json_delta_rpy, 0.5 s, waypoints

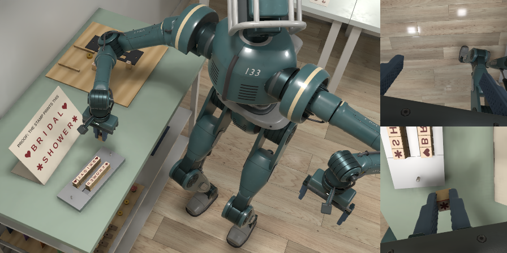R 421 -315 98, 1 -9 -100, 30 -95 9, 17. L 296 433 302, 0 0 -100, 0 -100 0, 110. Base. Camera 1044 499 1456, -50 -35 -79, -63 78 5

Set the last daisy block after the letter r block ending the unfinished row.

{"right": {"position": {"x": 150.1, "y": 72.6, "z": -4.7}, "rotation": {"roll": -2.2, "pitch": -2.0, "yaw": -9.8}, "grip": 0.00}, "left": {"position": {"x": 0.0, "y": 0.1, "z": -0.1}}, "base": {"forward": -0.1, "left": 0.0, "turn_left": 0.0}}
